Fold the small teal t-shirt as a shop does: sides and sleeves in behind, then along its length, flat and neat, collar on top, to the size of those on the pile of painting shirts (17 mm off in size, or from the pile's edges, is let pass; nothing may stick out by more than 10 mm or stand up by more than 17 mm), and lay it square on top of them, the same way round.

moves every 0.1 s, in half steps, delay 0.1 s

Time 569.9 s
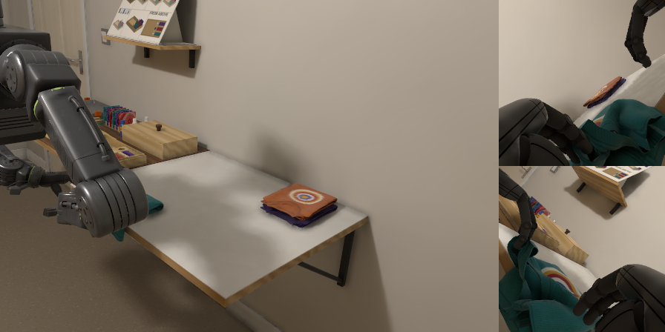C521 R415638496503588548510452587036t512515604i518564606m503564606r489564602l477566591e453579400 L385642527558581509422559479027t513480605i518441605m503441606r489441602l477439592e286588558

R496490528475480497500
R495488530475478497500
R493488529475474497500
R492488531475472497500
R494488534474472496500
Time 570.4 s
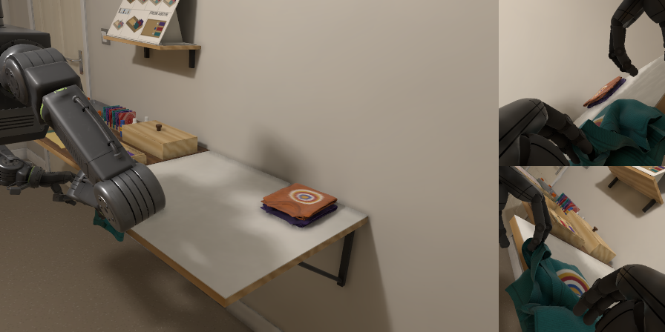C521 R414636502499594533497467594036t512515604i518564606m503564606r489564602l477566591e458580407 L385642527558581509422559479027t513480605i518441605m503441606r489441602l477439592e286588558

R493488536474470496500
R493488536474468495500
R491490535476466495500
R492494533479466494500
R492498531479468494500
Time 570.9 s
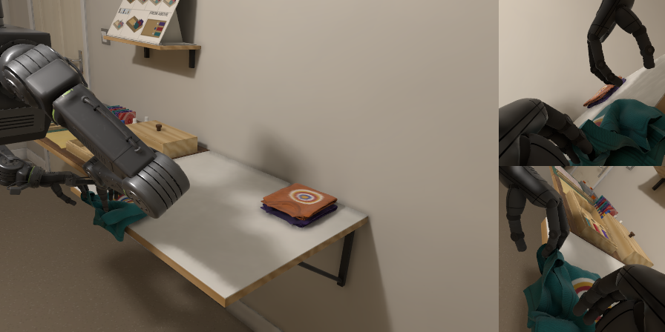C521 R413634508497599517476483596036t512515604i518564606m503564606r489564602l477566591e466580421 L385642527558581509422559479027t513480605i518441605m503441606r489441602l477439592e286588558

R493504529481470495500
R494510528482472496500
R493516523485476494500
R495520519485480494500e513494561
R495526513487484495500e508496552
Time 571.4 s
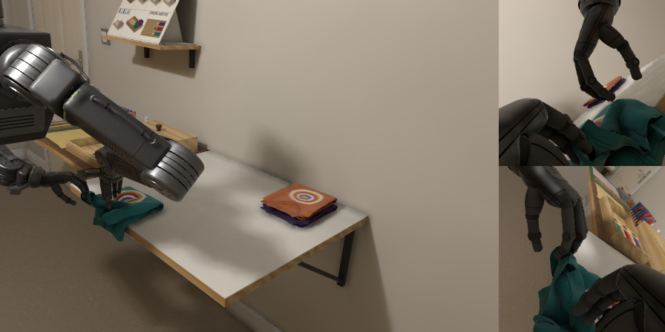C521 R411636513499600504458496590036t512515604i518564606m503564606r489564602l477566591e472578435 L385642527558581509422559479027t513480605i518441605m503441606r489441602l477439592e286588558

R496530509489486496500
R496532505493490495500
R497530503495492496500
R497522501
hold
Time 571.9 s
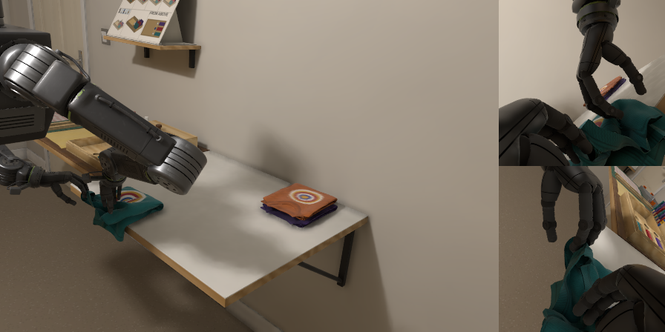C521 R411642515502600498450503587036t512515604i518564606m503564606r489564602l477566591e472579443 L385642527558581509422559479027t513480605i518441605m503441606r489441602l477439592e286588558

hold
hold
hold
R499504497502500501500
R501508496505500504500
R501514496509500505500
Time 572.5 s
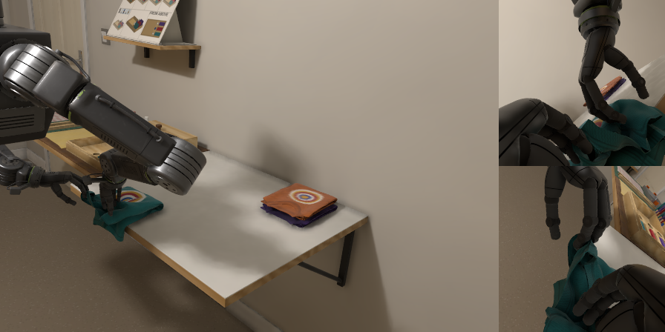C521 R411643515502600498450503586036t512515604i518564606m503564606r489564602l477566591e472579444 L385642527558581509422559479027t513480605i518441605m503441606r489441602l477439592e286588558

R504516495512500507500
R504518495516500508500
R504520495516500508500
R504522495515500510500
R504520495515500510500
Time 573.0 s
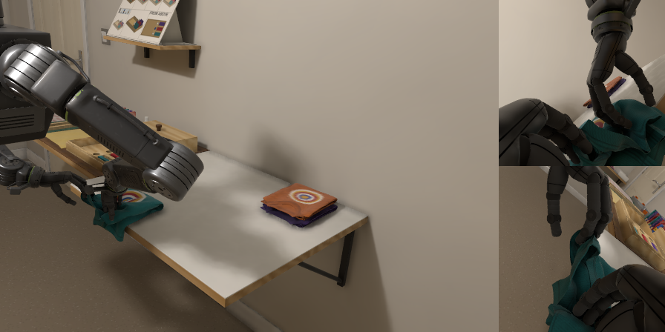C521 R411647515497600506450493586036t512515604i518564606m503564606r489564602l477566591e471580439 L385642527558581509422559479027t513480605i518441605m503441606r489441602l477439592e286588558

R504518495514500508500
R502516494512500507500
hold
hold
hold
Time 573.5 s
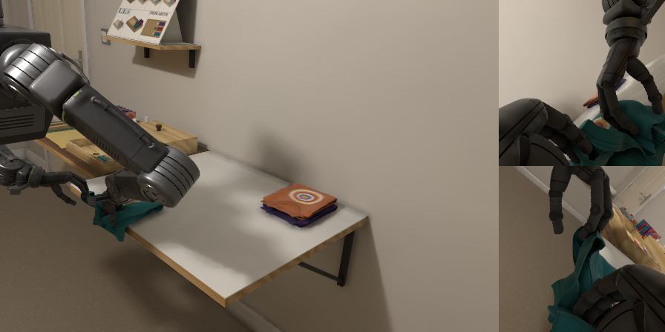C521 R412650515492599514450483585036t512515604i518564606m503564606r489564602l477566591e470581435 L385642527558581509422559479027t513480605i518441605m503441606r489441602l477439592e286588558

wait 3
R499500497
Rt500505500i500494500m500494500r500495500l500494500
hold
Rt500505500i500494500m500494500r500495500l500494500
Rt500504500i500494500m500494500r500495500l500495500
Rt500504500i500494500m500494500r500494500l500495500
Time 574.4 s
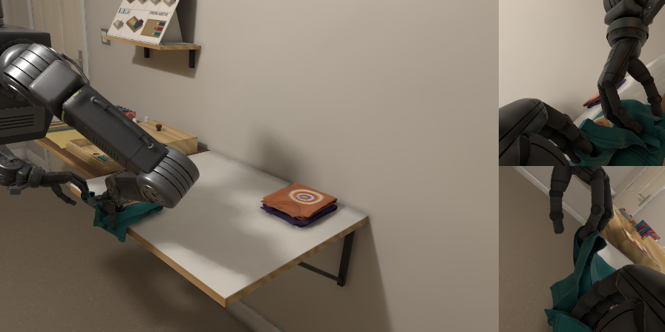C521 R412650515491599515450483585026t512520604i518558606m503558606r490560602l477560591e469582434 L385642527558581509422559479027t513480605i518441605m503441606r489441602l477439592e286588558

Rt500504500i500494499m500494499r500494500l500495500
Rt500504500i500494499m500494499r500494500l500495500
Rt500504500i500495500m500494500r500494500l500496500
Rt500505500i500496500m500495500r500494500l500495500
Rt500505500i500496500m500495500r500494499l500496500
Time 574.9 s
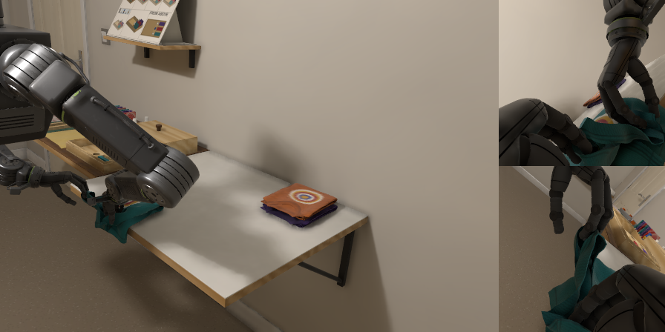C521 R412650515491599515450483585011t513525605i518549605m503549605r489552603l477552591e469582434 L385642527558581509422559479027t513480605i518441605m503441606r489441602l477439592e286588558

Rt500505500i500495500m500494500r500494499l500495500
Rt500506500i500495500m500494500r500494500l500495500
Rt500507499i500494499m500494499r500495500l500495500
Rt500507499i500494498m500494499r500494500l500495500
Rt500509498i499496499m500496498r500494499l500495500
